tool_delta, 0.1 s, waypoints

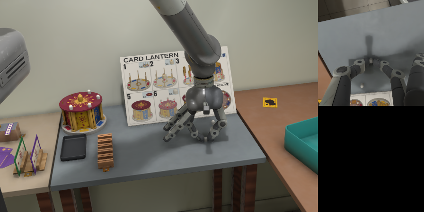R 107 665 1062, 2 100 0, -100 2 8, 8, tips 0 -17 176, 30 121 160, 0 15 178, -30 125 157. Camera 688, -3 46 89, 100 6 0

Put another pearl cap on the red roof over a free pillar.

R501501502499500500492t500508496i500492506m500486494r500491507
